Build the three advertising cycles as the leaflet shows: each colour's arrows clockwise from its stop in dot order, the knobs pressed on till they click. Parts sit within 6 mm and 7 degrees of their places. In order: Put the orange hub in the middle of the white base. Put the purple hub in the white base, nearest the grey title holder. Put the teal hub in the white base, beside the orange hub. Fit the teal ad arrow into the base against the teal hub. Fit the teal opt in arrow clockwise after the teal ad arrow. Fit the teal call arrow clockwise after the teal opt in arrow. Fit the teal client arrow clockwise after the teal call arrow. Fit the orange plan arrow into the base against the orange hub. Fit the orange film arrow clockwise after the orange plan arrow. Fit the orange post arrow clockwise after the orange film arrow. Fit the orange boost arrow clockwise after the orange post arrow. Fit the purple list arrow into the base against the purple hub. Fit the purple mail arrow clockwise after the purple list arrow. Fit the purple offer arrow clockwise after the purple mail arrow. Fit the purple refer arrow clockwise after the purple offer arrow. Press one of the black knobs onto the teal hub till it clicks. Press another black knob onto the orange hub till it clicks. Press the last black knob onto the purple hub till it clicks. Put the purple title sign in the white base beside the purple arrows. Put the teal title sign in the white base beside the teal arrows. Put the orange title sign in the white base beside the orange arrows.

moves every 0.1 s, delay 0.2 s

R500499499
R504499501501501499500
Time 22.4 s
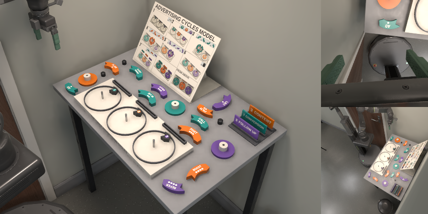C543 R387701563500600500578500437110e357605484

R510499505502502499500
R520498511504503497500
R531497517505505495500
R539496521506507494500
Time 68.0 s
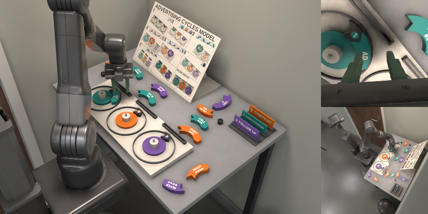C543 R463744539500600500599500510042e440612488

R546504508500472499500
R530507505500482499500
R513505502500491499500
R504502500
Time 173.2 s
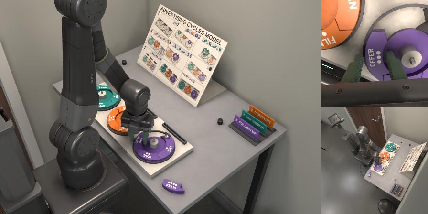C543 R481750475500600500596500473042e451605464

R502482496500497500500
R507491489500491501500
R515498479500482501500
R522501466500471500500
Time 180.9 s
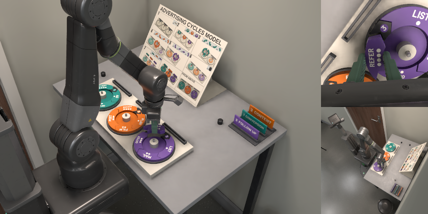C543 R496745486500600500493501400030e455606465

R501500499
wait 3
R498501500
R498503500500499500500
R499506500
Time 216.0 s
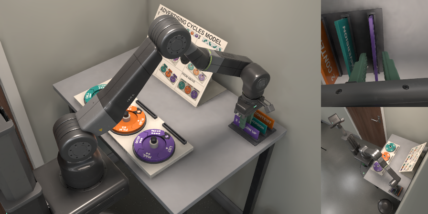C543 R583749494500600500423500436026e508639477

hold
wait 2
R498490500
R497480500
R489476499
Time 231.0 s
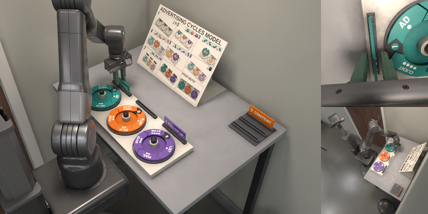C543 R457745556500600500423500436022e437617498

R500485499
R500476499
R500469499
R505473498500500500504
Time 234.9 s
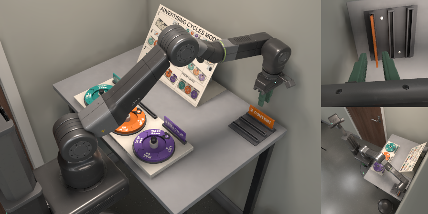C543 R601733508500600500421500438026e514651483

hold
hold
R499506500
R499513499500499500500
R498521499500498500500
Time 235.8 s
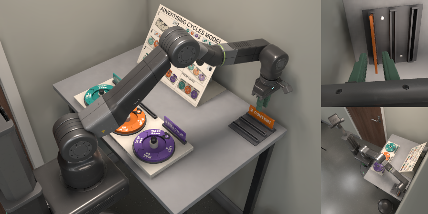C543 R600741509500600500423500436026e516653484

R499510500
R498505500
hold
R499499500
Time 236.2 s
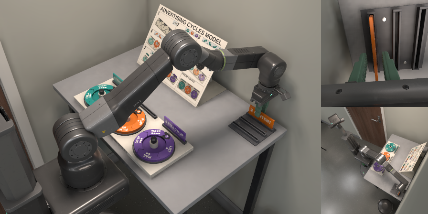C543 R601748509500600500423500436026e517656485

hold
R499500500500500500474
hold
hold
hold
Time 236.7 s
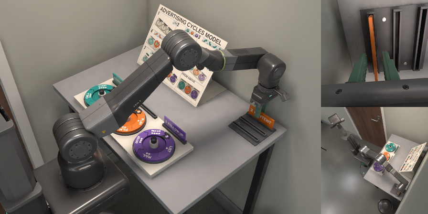C543 R600749509500600500423500436026e517656485

hold
hold
hold
hold
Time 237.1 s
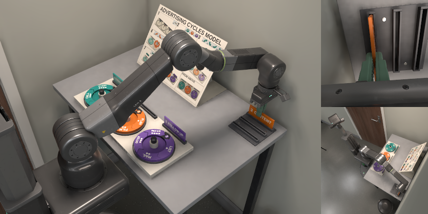C543 R600749509500600500423500436004e517656485

R499489500
R498480500
R490476500
R479481502
R464487505
R450495506
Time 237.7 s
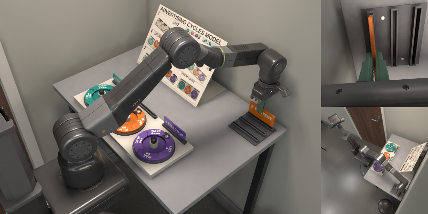C543 R599743509500600500423500436004e515652484

R442498506
R440499507
R440499507
R440499507
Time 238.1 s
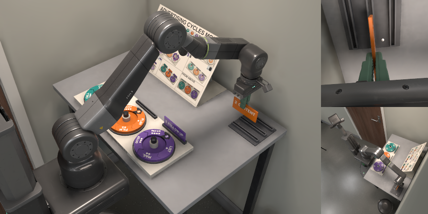C543 R580740511500600500423500436004e503638484

R440499507
R440499507
R440499506
R440499506
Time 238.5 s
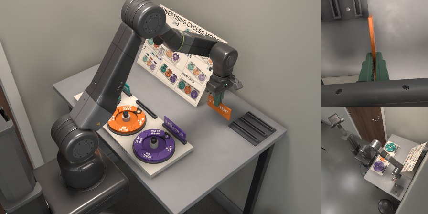C543 R555740514500600500423500436004e487625484

R441499507
R441499507
R440499507
R440499506
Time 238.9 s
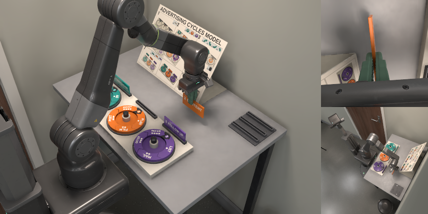C543 R530740517500600500423500436004e472617482

R442499506
R444499506
R451499505
R460500504
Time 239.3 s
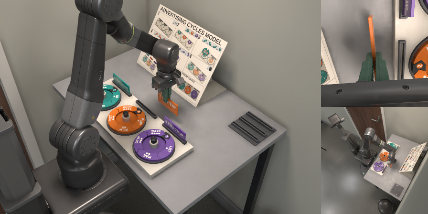C543 R504740520501600500423500436004e458612480

R473500503
R484499502
R493499500
hold
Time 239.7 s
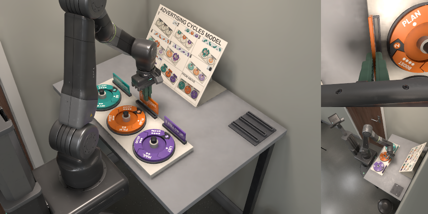C543 R487740522500600500423500436004e449609478

hold
R500500500
hold
hold
hold
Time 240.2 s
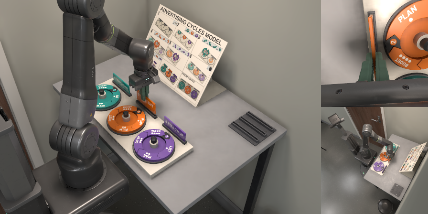C543 R485740522500600500423500436004e449609478

R501500499
hold
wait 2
R499501499
R499503498
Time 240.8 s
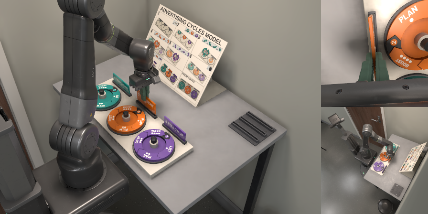C543 R486740522500600500423500436004e449609478

R499506498
R500508499
R500508500
R500507499
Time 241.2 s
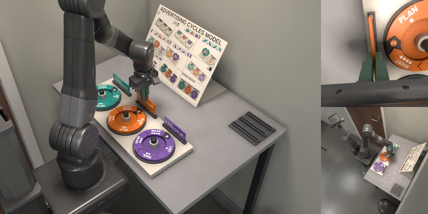C543 R485742522500600500423500436004e449609479

R499505499
R499503499
hold
R500500499
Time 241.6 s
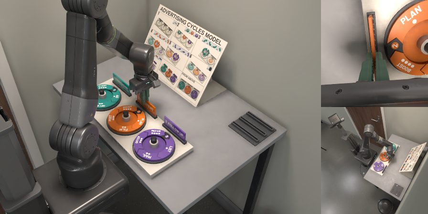C543 R485745522500600500423500436004e450611482

hold
hold
R500501499500500500518
hold
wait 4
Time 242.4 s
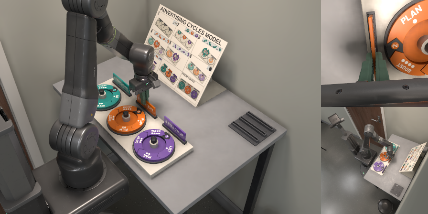C543 R485745522500600500423500436004e450611482

R500494499
R500484499
R498472498
R495462495
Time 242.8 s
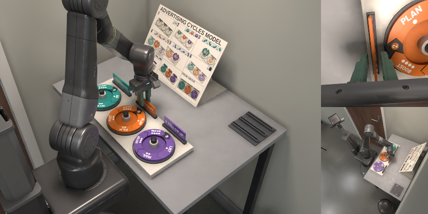C543 R485745522500600500423500436022e450611482

R490453491
R484447487
R483447486
R487452489
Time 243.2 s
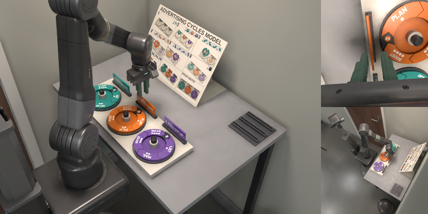C543 R483730520500600500423500436022e444605468

R493466493
R497485497
hold
R500501501
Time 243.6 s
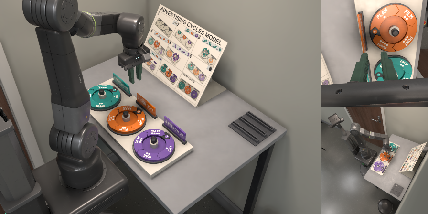C543 R478710516500600501423501436022e436602449

hold
hold
hold
hold
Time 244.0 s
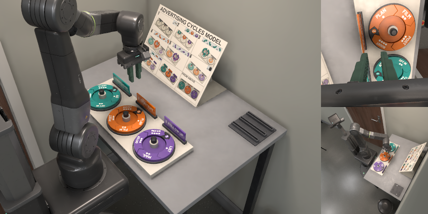C543 R477709516500600500423500436022e436602449

hold
hold
hold
hold
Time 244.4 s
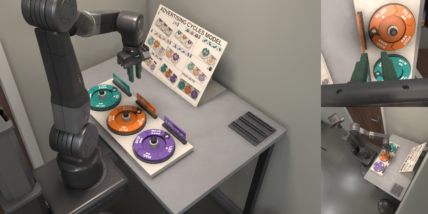C543 R477709516500600500423500436022e436602449

hold
hold
hold
hold
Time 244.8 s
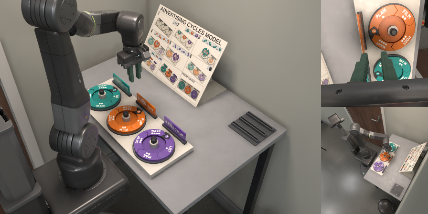C543 R477709516500600500423500436022e436602449

done
